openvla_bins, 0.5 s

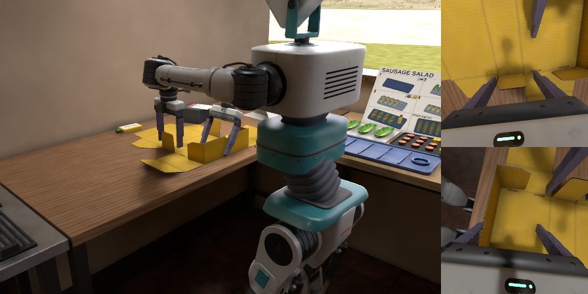R -25 5 1483, -32 95 -2, -73 -24 64, 124. L -198 -25 1484, -1 93 36, 72 25 -65, 104. Base. Camera 550, 0 -93 -36

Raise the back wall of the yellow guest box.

128 128 128 128 128 128 245 143 118 108 132 131 124 207 128 128 128
